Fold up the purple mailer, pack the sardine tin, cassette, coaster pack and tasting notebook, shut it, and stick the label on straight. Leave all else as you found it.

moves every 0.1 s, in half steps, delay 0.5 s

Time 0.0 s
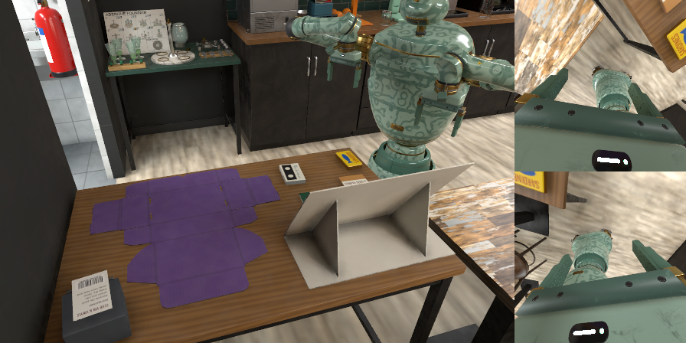C533 R584633607500600500427500569110e541592663 L644641522500600500428500569110e713601506

hold
R503500501
R508500499500502494500
R519500493499506485500e498504501 L501498502
R532498489498510477500e498504501
R547494483499514467500e498504501
R560488478499520456500e497510499
R571478473499528445500e495516504
R579464465501534436500e495518504
R582446456506542428500e494520502
R576426445512550419500e494522502
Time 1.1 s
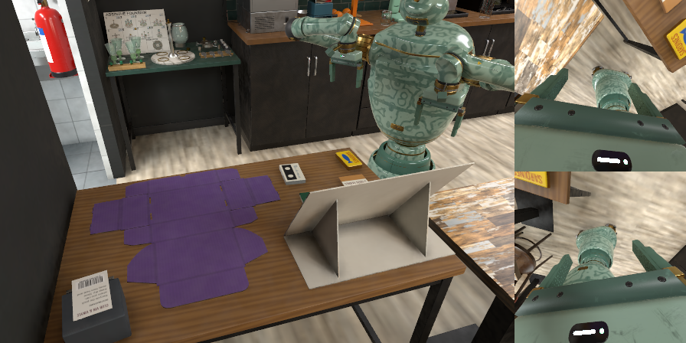C533 R588633606510600500430507571110e540592663 L644641522500600500428500569110e713601506

R564408435518556413500e496524499
R541394426523558409500e495522504
R518386419527560408500e496522506
R490386412533560408500e495526504
R464394411535556409500e496524501
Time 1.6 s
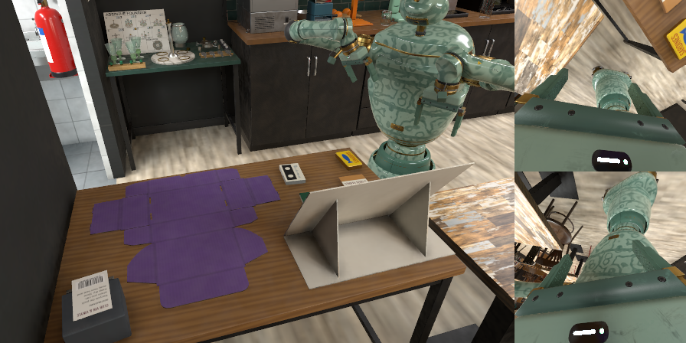C533 R606626598555583492462533587110e540595663 L644641522500600500428500569110e713601506

R444412414536550415500e496522506
R431430420534546422500e497520503
R427446433531540432500
R432464446527532444500
R445478460521524457500
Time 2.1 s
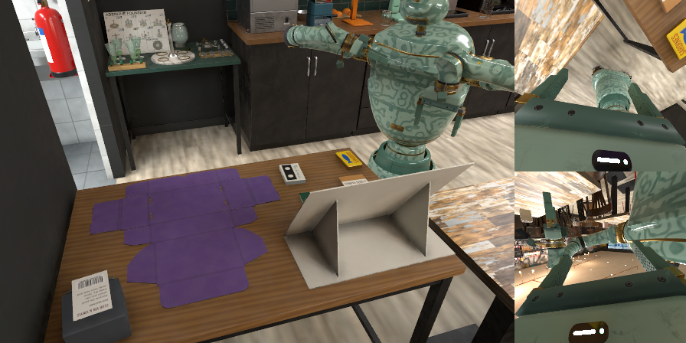C533 R615599578589527464534512593110e539600663 L644641522500600500428500569110e713601506

R461486474515518469500
R479492488507510485500
hold
R500500500
hold
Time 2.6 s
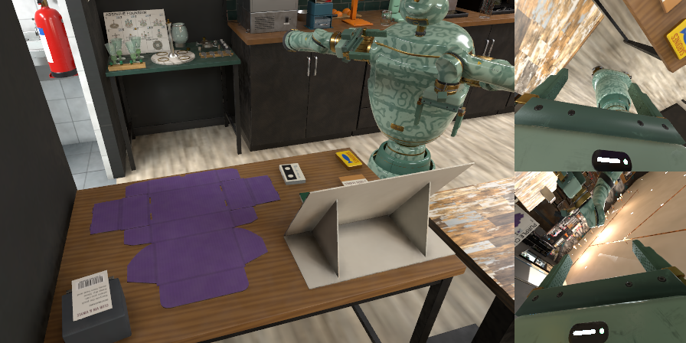C533 R598583559575488434555455570110e538604663 L644641522500600500428500569110e713601506

hold
hold
hold
R503498501
hold
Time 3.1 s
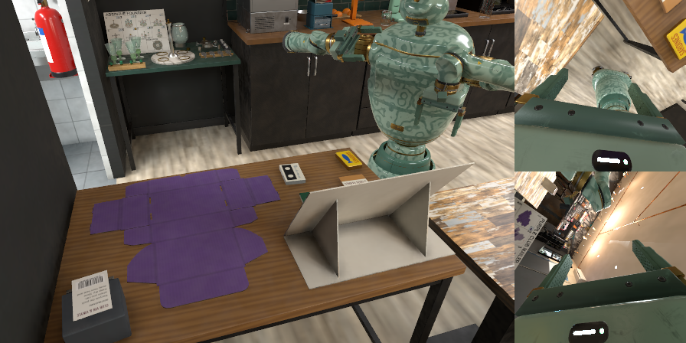C533 R593581555567483428553443562110e538606663 L644641522500600500428500569110e713601506

hold
R501498502
hold
R501498502
R497498499501502496500
R481496490505506485500
R460494476515514471500
R433494462522522456500
R407500454530530441500
R380514449537536425500
R358536449542542411500
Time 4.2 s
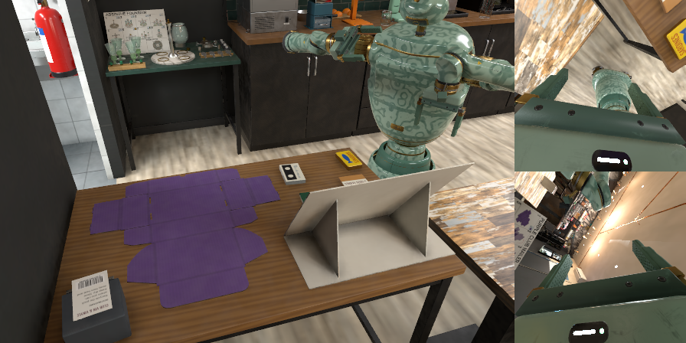C533 R592581555566482427553441562110e538606663 L644641522500600500428500569110e713601506

R342564455547548398500
R338596469550550389500
R343624488551554386500e500532500
R357650509551556386500
R383666529551556386500
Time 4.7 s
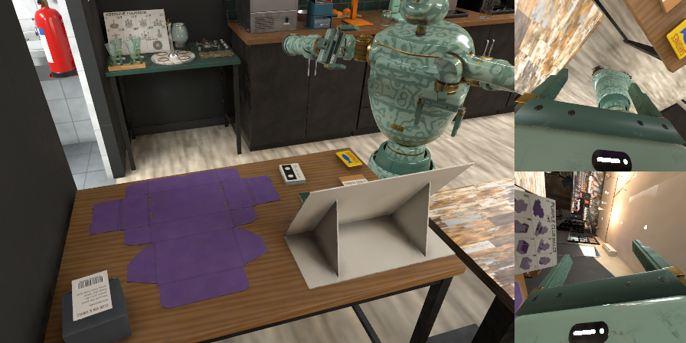C533 R569582543535478409524408532110e538609663 L644641522500600500428500569110e713601506

R413670548549556393500e501528504
R441664561549554404500e503530501
R465650570546552416500e503528501
R487628570542546428500e503520501
R501602563536536440500e502518499
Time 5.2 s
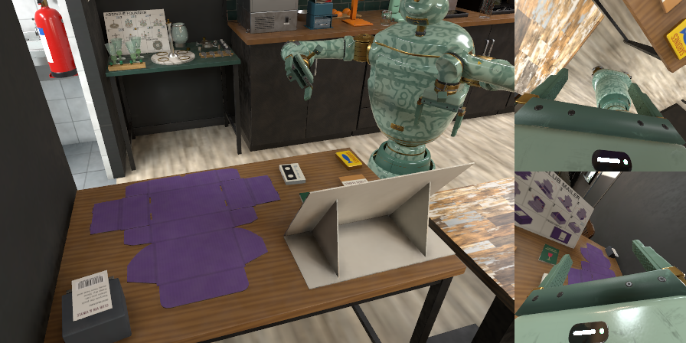C533 R530612539483516403436423499110e537616664 L644641522500600500428500569110e713601506

R508576552528528454500e502512499
R510552539521520469500e500508500
R507528525513512483500e499504498
hold
R501500502
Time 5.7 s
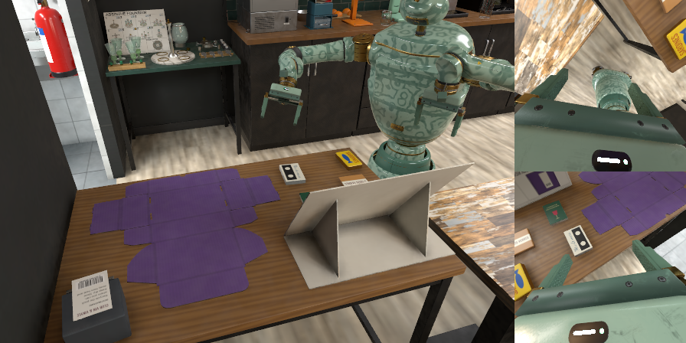C533 R519651555477568430403488520110e538623665 L644641522500600500428500569110e713601506

R501498502502500499500
hold
hold
R502500499 B501498501
B503493503
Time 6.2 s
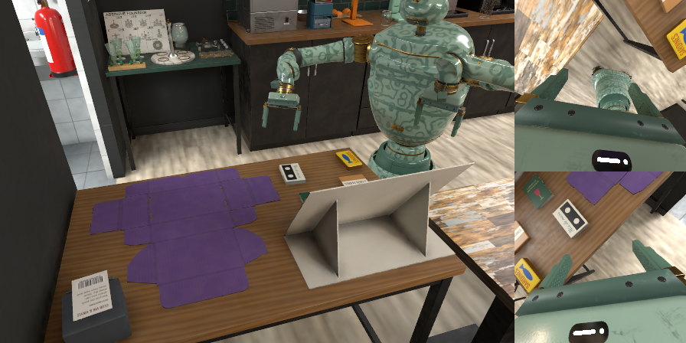C533 R520660562484580442405504531110e538625665 L644641522500600500428500569110e713601506

B505488505
B507484508
B509479510
B510474512
B512470514
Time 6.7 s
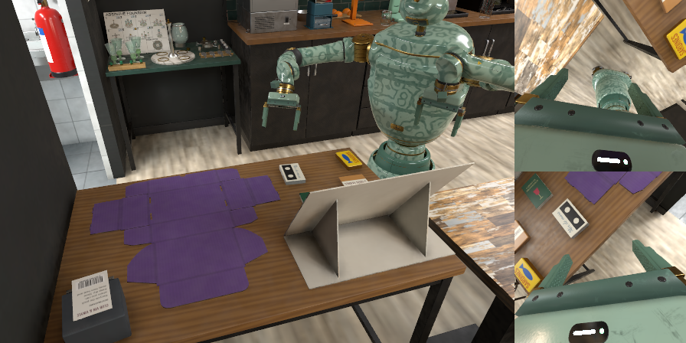C533 R520660562485580443405504531110e538625665 L644641522499600500428500569110e713601506

B515466516
L500500500 B516462518
B518458519
B519455521
B521452522
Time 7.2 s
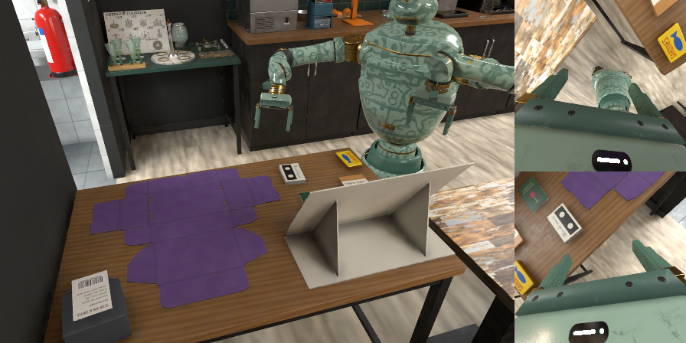C533 R512660561487581442404504528110e528625664 L637641525500600500425500566110e708601511

B522449523
B523447525
B524445526
B524443526
B525442527
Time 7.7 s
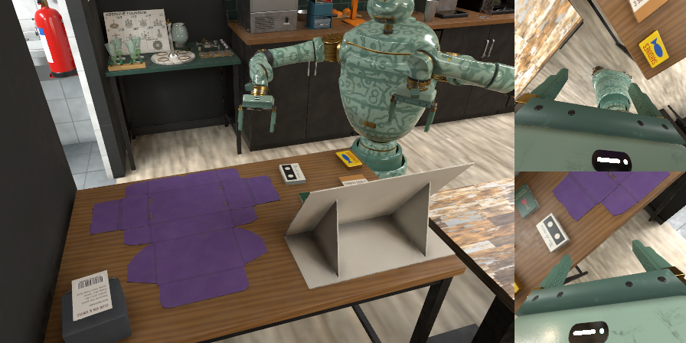C533 R496660557491580441402504521110e506625661 L624641530500600500421500561110e696601520

B525442527
B526441527
B525442527
B525442527
B525443527
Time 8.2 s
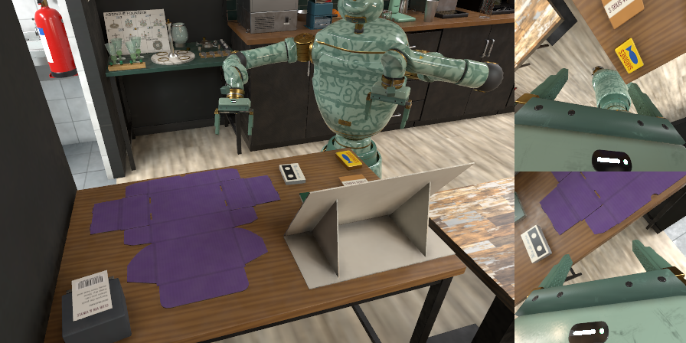C533 R475660550496581441401504512110e476625656 L605641535500600500415500553110e678601532

B524444526
B523446525
B523448524
B521451523
B520454521
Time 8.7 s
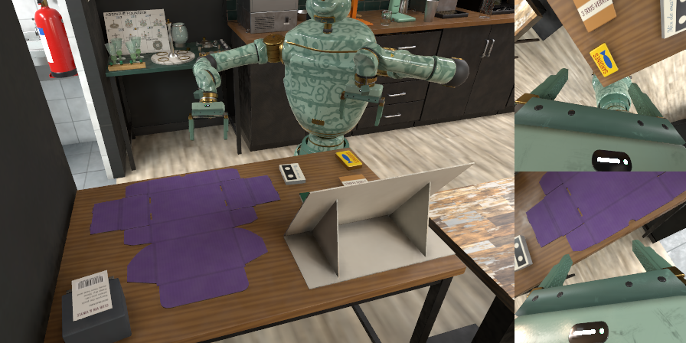C533 R454660541502580441400504502110e444625646 L584641539500600500411500545110e657601543

B518457520
B517460518
B515464517
B514468515
B512472513
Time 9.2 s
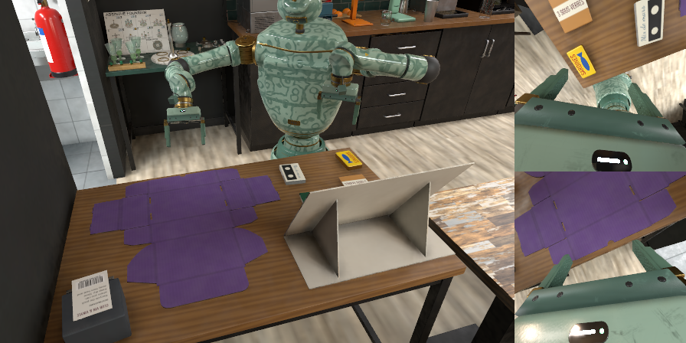C533 R436661531507581441400504493110e416625634 L566641541500600500407500537110e638601551

B510477510
B507482508
B505486506
B504491504
hold
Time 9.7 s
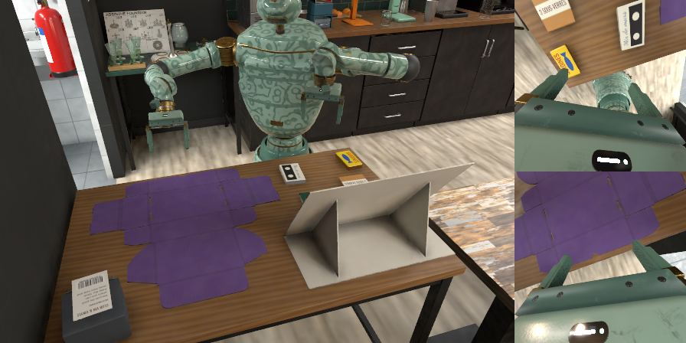C533 R424660523511580442401504487110e397625624 L553641541500600500405500531110e623601556

B501499501
B502500501
B504500501
B506499501
B508499502
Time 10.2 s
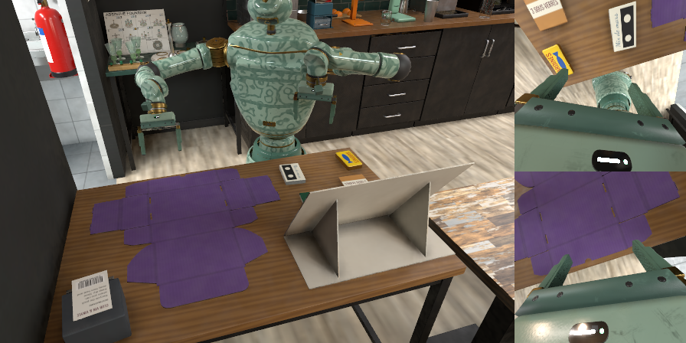C533 R419660520513580442401504485110e388625620 L547641541500600499404500528110e617601558

B510499503
B511499503
B513499504
B514499504
B516499504
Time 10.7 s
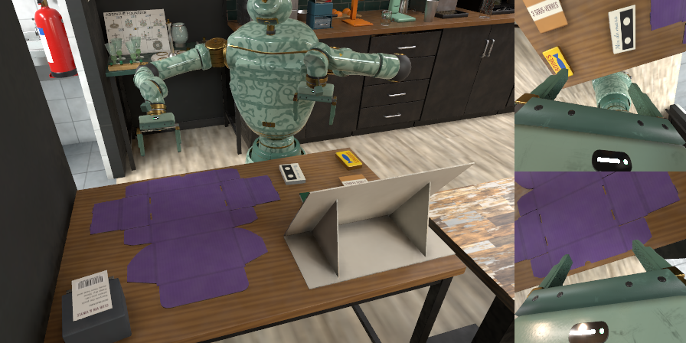C533 R419660518513580442401504484110e387625618 L547641539500600500404500528110e616601557

B517498504
B519498505
B520498505
B521498505
B522498506
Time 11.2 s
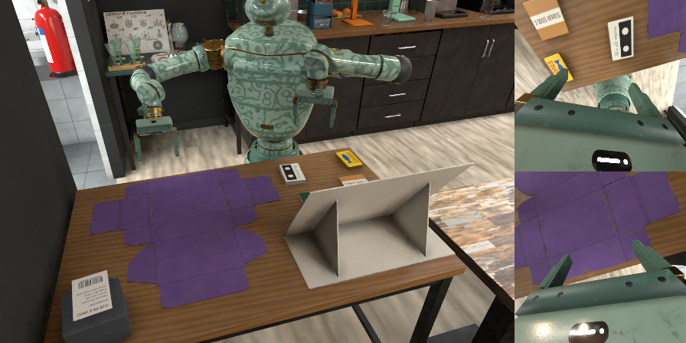C533 R418660510513580442402504483110e386625610 L547641533500600500404500527110e615601552

B522498506
B523498506
B524498506
B524497507
B524497507
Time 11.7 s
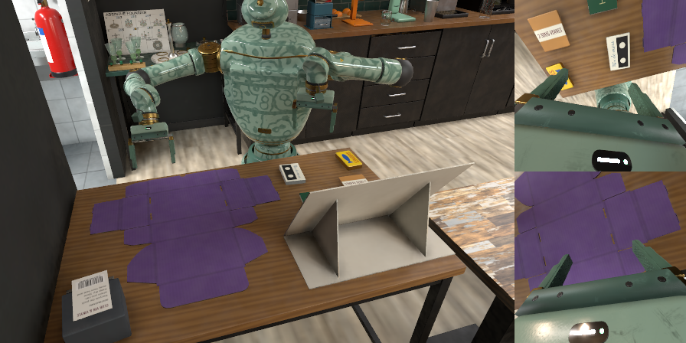C533 R417660499514580442402504481110e383625599 L545641524500600500403500525110e613601544

B524498506
B524498506
B523498506
B523498506
B523498506
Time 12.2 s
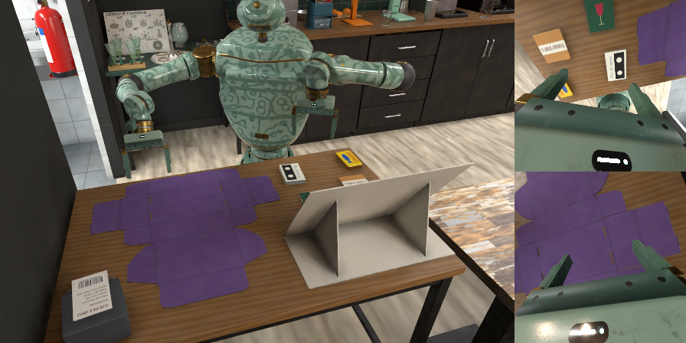C533 R417660485516581443402504479110e380625584 L544641513500600500403500523110e612601535

B522498506
B521498506
B520498505
B519498505
B518498505
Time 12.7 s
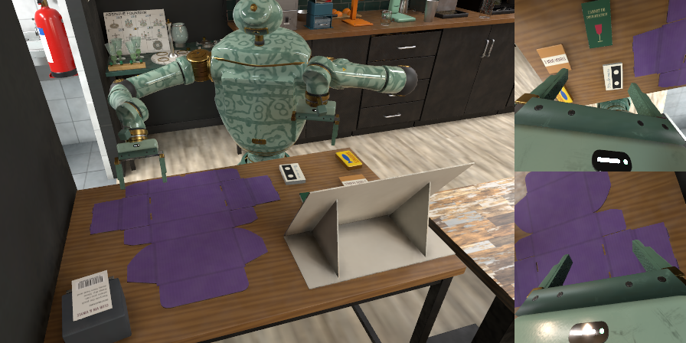C533 R416660471517580443403504477110e378625569 L543641502500600499402500521110e610601525

B517498504
B515498504
B513499504
B512499503
B510499502
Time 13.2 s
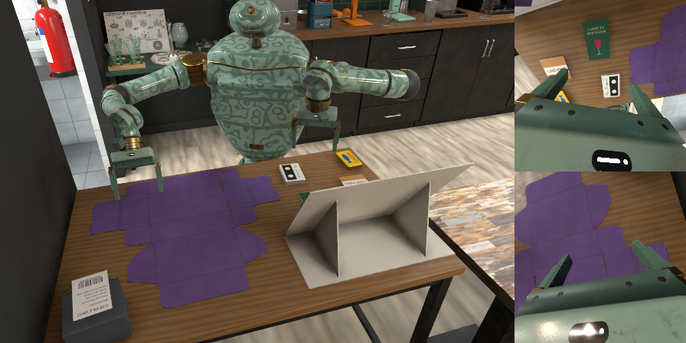C533 R416660459518581444403504475110e376625556 L542641492500600500402500519110e609601517

B509499502
B507499502
B505500502
hold
hold
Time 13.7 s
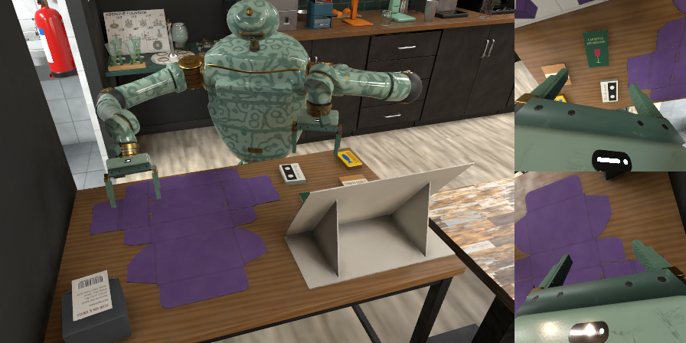C533 R416660450519580444404504474110e374625547 L542641486500600500402500517110e608601511

hold
hold
hold
hold
R501500502503500501500 L494502500498498501500
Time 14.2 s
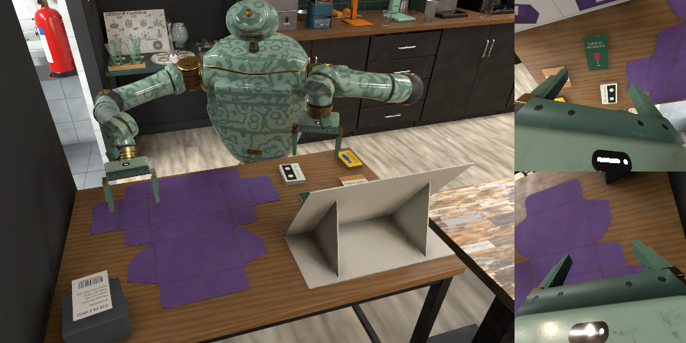C533 R417660447519581444404504473110e374625543 L542641483500600500401500517110e608601509

R498502501514500504500 L463512492492492501500
R497506499525498506500 L431526480487484500500
R497508497531498508500 L413534476484482502500
R497506499531498510500 L410534475482480502500
R501500502520500508500 L411532477482480502500
R501498502 L411532477482480502500
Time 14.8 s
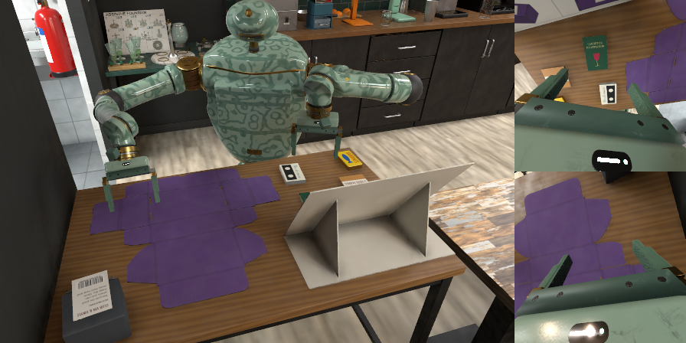C533 R417661448519582445404504473110e374625543 L541641483500600498401500515110e608601509

L409532477482480502500e417516464
R498498501500500500500 L411532477480480503500
L410534475480480503500
L411534477482480502500
L411532477482480502500
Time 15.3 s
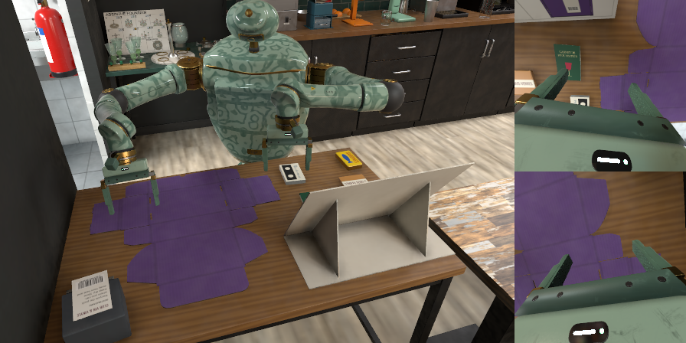C533 R416662447514593465404504473110e381620533 L519650476501599484400501498110e591602497

L418528478482482502500
L448518487488488502500
L479506495494496502500
hold
hold
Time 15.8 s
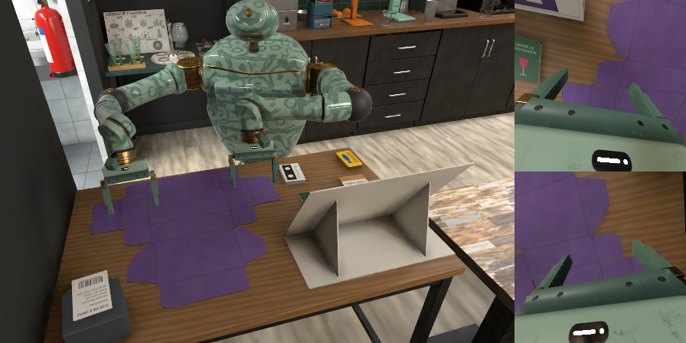C533 R416662447514593465404504473110e381620533 L495659470505595469402498480110e567604490

hold
hold
hold
L503498501
hold
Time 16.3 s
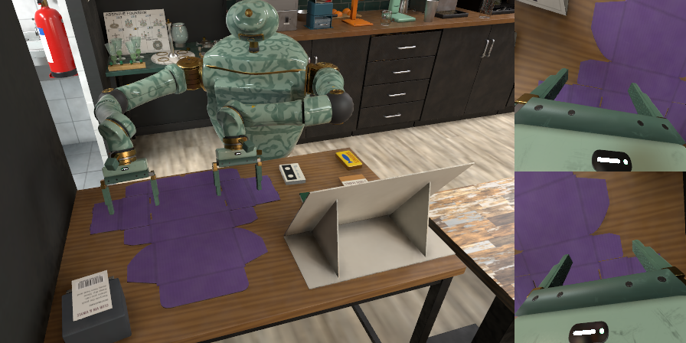C533 R416662447514593465404504473110e381620533 L486662467506593463404496473110e555606489

L501498502
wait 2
R499544503 L500538500
R499588504 L502574499e499558496
R499602503 L501586497
R499580503 L500572500
R501550504 L501548504
R501528502 L501528504
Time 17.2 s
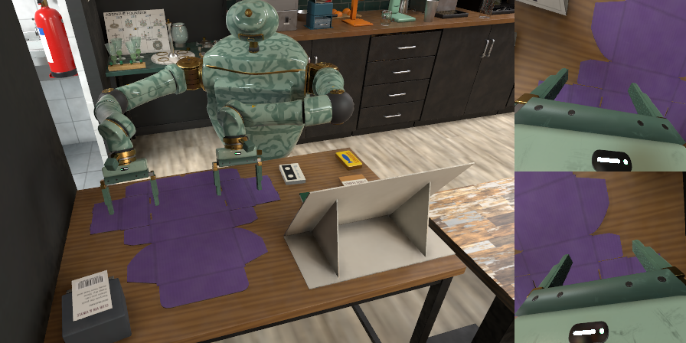C533 R416662447514593465404504473110e381620533 L486662467506593463404495473110e555606489

R500514500 L500516500
R501512502 L500512500
R501512502 L499512503
R501512502 L501510502
L500508500
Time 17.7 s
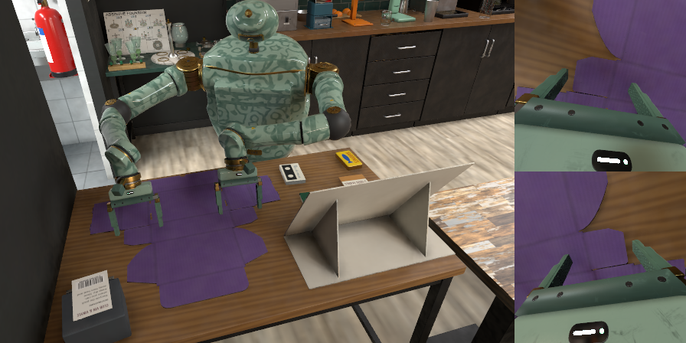C533 R416682448514593465404504473110e382630534 L486680467506593463404496473110e554619489

R501512502
hold
hold
R503506501 L500502500
R505500502 L497498499
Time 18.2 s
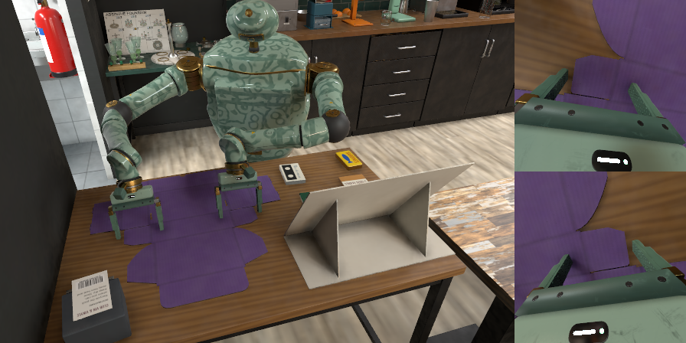C533 R416685448513592464404503473110e382631535 L486683467506593463404496473110e554621489

R512500504 L489498498
R520500508 L482498496
R517500507 L487498498
R510500503
hold
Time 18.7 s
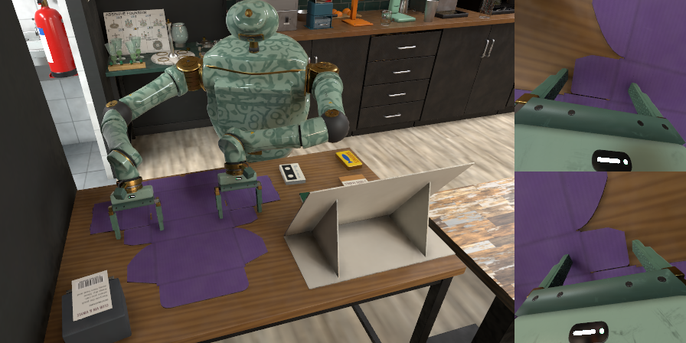C533 R416685448513593464404503473110e382631535 L486683467507593463404497473110e553621489

hold
R509488501 L496486499
R509476501 L495476498
R511470502 L493468498
R514472504 L492470496499502503500
R515476499501504497500 L492476484499506503500
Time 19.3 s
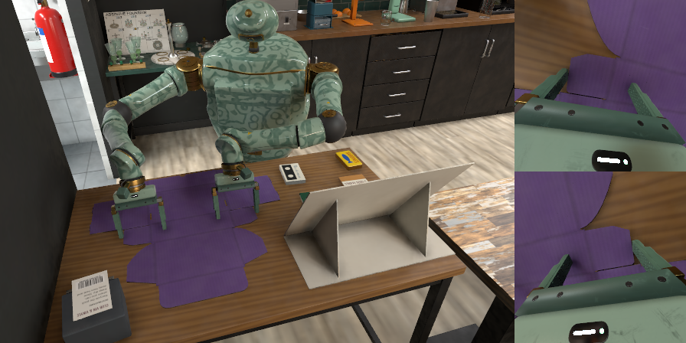C533 R417685448513593465404503473110e382631534 L484683466507593463404497473110e552621489

R513480495501508497500 L494480470499508503500
R514486491501512496500 L497484461499512503500
R514488491501512496500 L495488457499514503500
R514488491501512497500 L497488455499514503500
R512490492499512498500 L496490459497514503500
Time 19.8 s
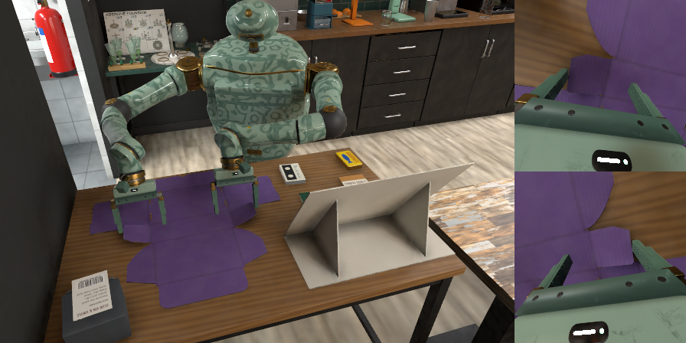C533 R418679448512593465404503474110e382629534 L484678466507593463404497474110e551618489

R511494494499508496500 L497494473
hold
hold
hold
R491508499 L511508500
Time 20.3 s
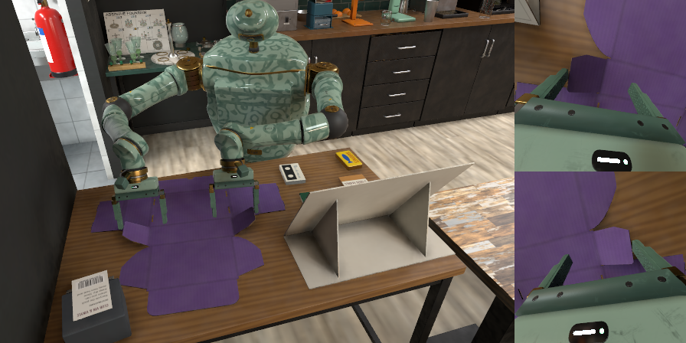C533 R420676446508593464401503485110e384627532 L484674455503593463401497484110e552618489

R478518497 L522516503501502504500
R477522495 L522524503
R489524498 L511524502
R496526501500500500500 L503526503
R499526503 L501526502
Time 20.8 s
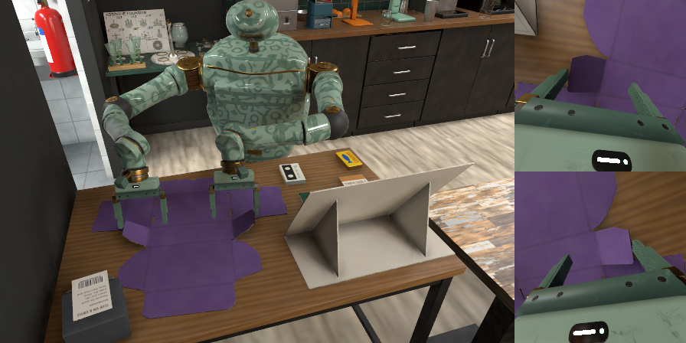C533 R420675446507593463401503487110e384626531 L484673453502592462401497486110e553618489

R503516501 L499518503
R504502501 L496504501
R511484502501500496500e499488498 L489484500498500505500
R517470505500500489500 L485470499497500510500
R517460505502500487500 L485462499498500513500
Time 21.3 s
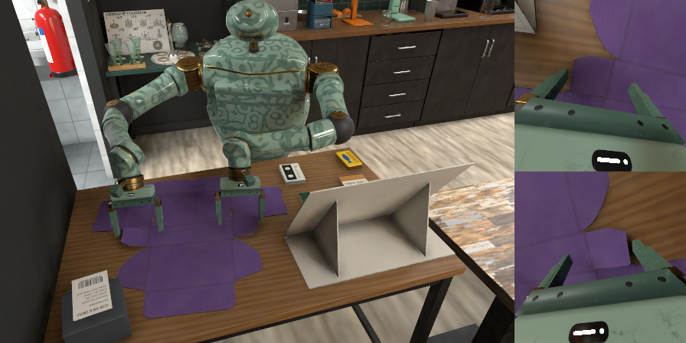C533 R416682445509593463401504487110e384629532 L487680453501593463401495487110e557622489

R520460503503500484500 L483458500499500515500
R524460502503500480500 L478458499499500520500
R527462503503498478500 L476458498497500522500
R529464504503498478500 L471462497497500522500
R532466506503500478476 L469466496497500522476
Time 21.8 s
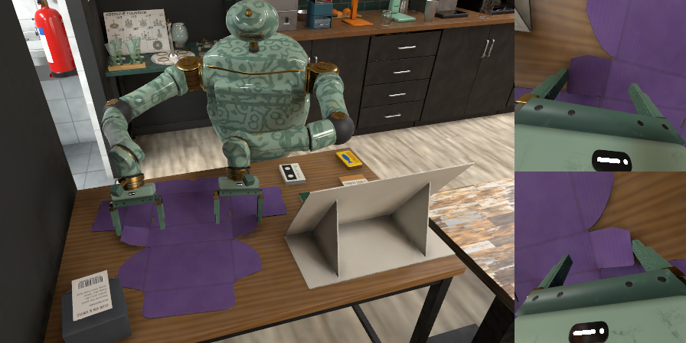C533 R418680445512592463401508487110e384629532 L485678453497592461401491487110e557622489

R538476506503500473500 L464476496497500527500
R544492505504500469460 L458490496496500531460
R547518507504500471462 L456516495496500529462
R545538507502500476476 L456536495495500523479
R543552506502498487500 L458552496496500514500
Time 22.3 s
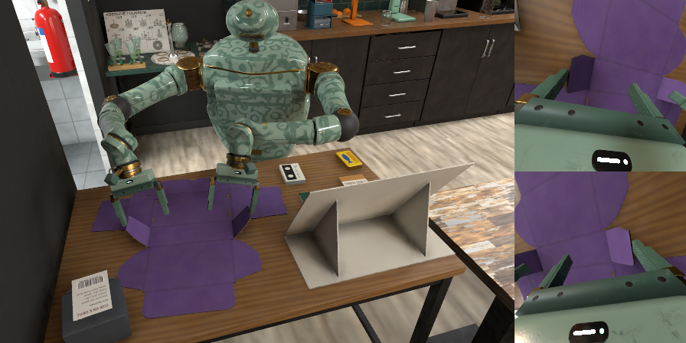C533 R423669446527590466404524488110e383626532 L480667453482590460404475487110e560620489

R538556506 L463556498
R525542504 L477544500
R510522503 L489524500
R503510503 L496510501
R503508503 L498508501
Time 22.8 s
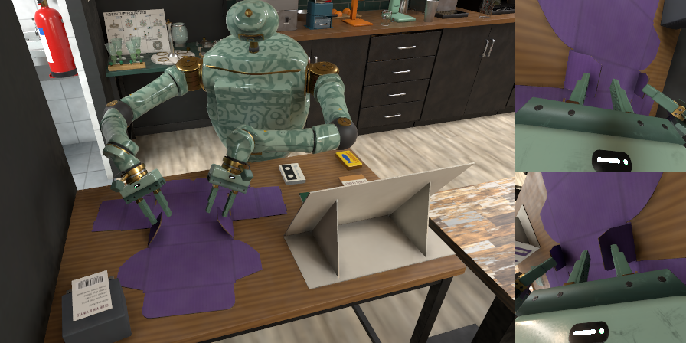C533 R435672447547582468412546489039e384630533 L469670451463582457412454488039e560627490

R503508501
hold
hold
R492464501499500509514 L511464502503500490514
R479422501498500518528 L523424505504500482527
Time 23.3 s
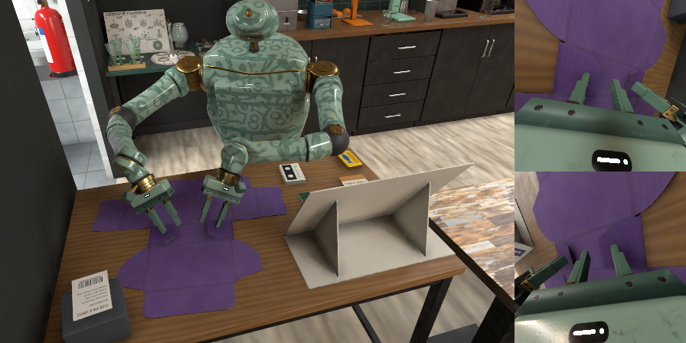C533 R439680448548582468412546488039e386635532 L464678450462582457412453489039e556633491

R468400505497500522500 L527402511505502477500
R466414518500500523508 L528414524507502478509
R463446545501500521500e468452524 L524444551510502481500
R458474572502500518509 L524472579515502484509
R454492593503500516500 L521490601520502484500
R453500600505498515509 L522500609521504486509
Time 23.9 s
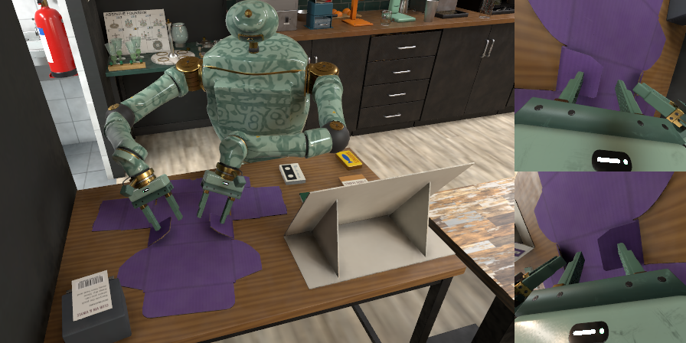C533 R437673447542585467409541488067e385631532 L466671451467585458410459488066e555628490

R451504600507498514500 L523504611521504486500
R453506602507498514509 L523504611522504486508
R453506602507498514500 L521504613522504486500
R452506602506498517508 L521504613522504486509
R452504602506500517500 L521502613522502486500
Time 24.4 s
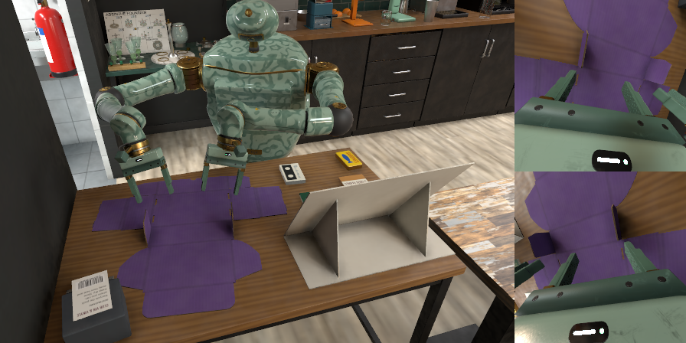C533 R427661461526591468404524488084e375620540 L473659466480593468404475487084e555614489

R456504596507500514500 L521502607521502488500e480482503
R472502563505498509500 L514502569514502493500
R490502525 L508500527507502495500
R499500503503500501500
R500500500
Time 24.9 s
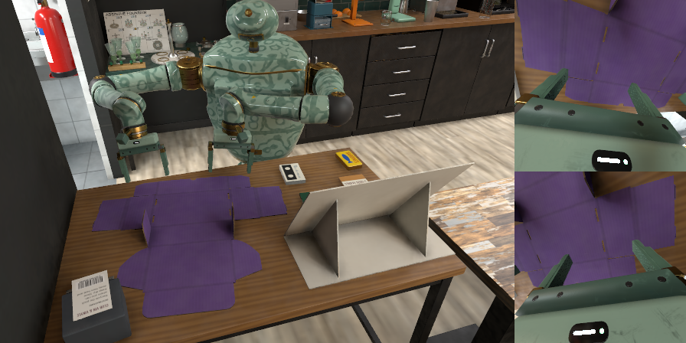C533 R414662487514595472401511487110e364617561 L478661495490598486402488487110e554607489

hold
hold
L500500500
hold
hold
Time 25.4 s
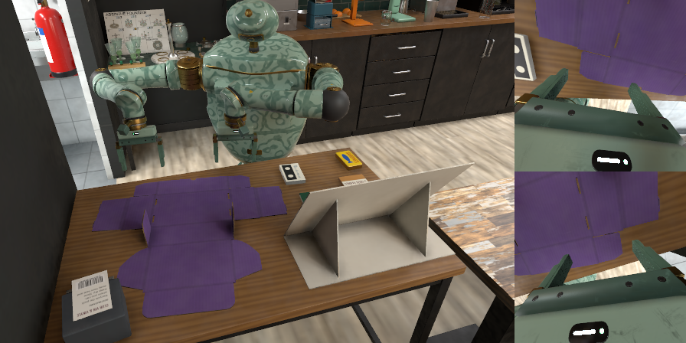C533 R408663500507596475401504487110e361616572 L481661509496600496401496487110e552604489

L498500501
R500500500
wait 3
R499542504 L501544504
R498586507 L500588506
R498596507 L498598507e495578498
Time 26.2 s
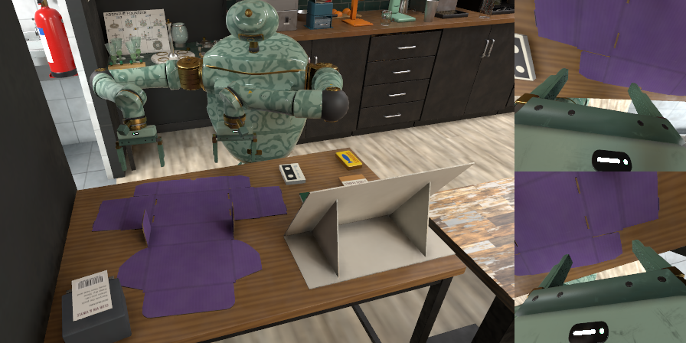C533 R408663500507597475401504487110e361616572 L481661509496600496401496487110e551604489

R498578505 L499576504e498566501
R499550504 L501550504
R501528502 L501526502
R501516502 L500514500
R501512502 L501512502
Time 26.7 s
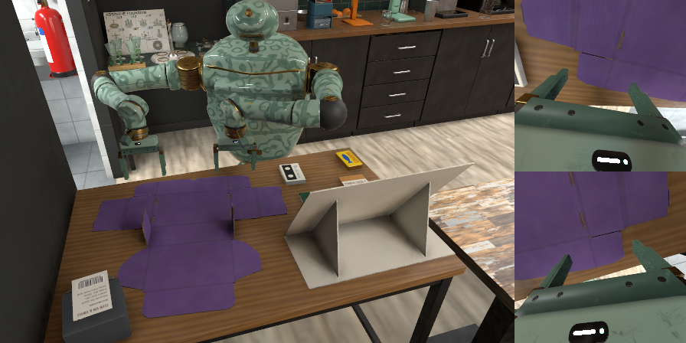C533 R408674501507597475401504487110e361618573 L481673510497600496401496487110e551610489

R500510500 L501512502
R500510500 L500512500
R500510500
hold
hold
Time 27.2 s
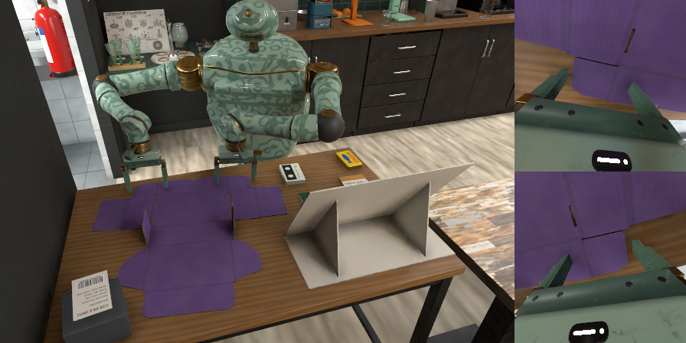C533 R408684501507597475401504487110e361622573 L480683510496600496401496487110e550621489

R503504501 L498502501
R504500501 L496500499
R511500502 L489498498
R520500503 L480498499
L485498499
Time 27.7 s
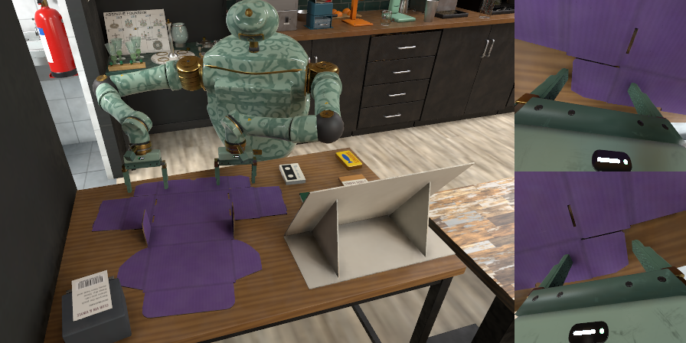C533 R408685501506596474401503487110e361622573 L480684510497600496401497487110e550622489

R511500502
hold
hold
R509486501 L496486499
R509474501 L496474499
